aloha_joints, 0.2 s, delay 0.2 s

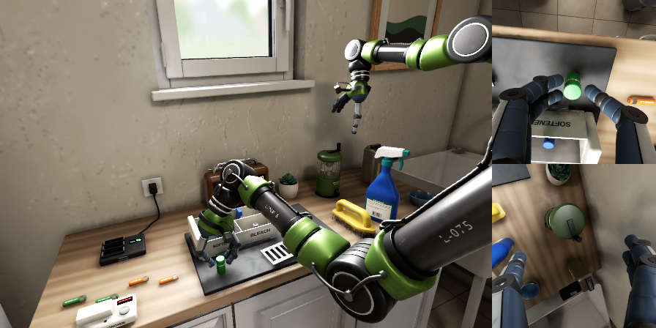R joints -8 91 5 11 -112 17, 817 -104 332, 38 5 -92, 92 -15 37, 126, tips 0 -75 146, 12 74 147, -12 74 147. L joints 20 25 85 -38 -95 -115, 575 471 55, 0 0 -100, -5 100 0, 28, tips 0 23 146, 12 -22 146, -12 -22 146. Torso joints 644. Camera 5 574 533, 89 -30 -35, -33 -94 -5
[0.347, 0.431, 1.484, -0.663, -1.652, -2.012, 0.22, 0.000, 0.023, 0.146, 0.012, -0.022, 0.146, -0.012, -0.022, 0.146, -0.132, 1.586, 0.089, 0.187, -1.955, 0.288, 1.00, 0.000, -0.075, 0.146, 0.012, 0.074, 0.147, -0.012, 0.074, 0.147, 0.644]

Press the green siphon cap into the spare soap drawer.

[0.347, 0.430, 1.484, -0.662, -1.651, -2.011, 0.14, 0.000, 0.018, 0.146, 0.012, -0.017, 0.146, -0.012, -0.017, 0.146, -0.132, 1.586, 0.090, 0.187, -1.955, 0.288, 1.00, 0.000, -0.075, 0.146, 0.012, 0.074, 0.147, -0.012, 0.074, 0.147, 0.644]
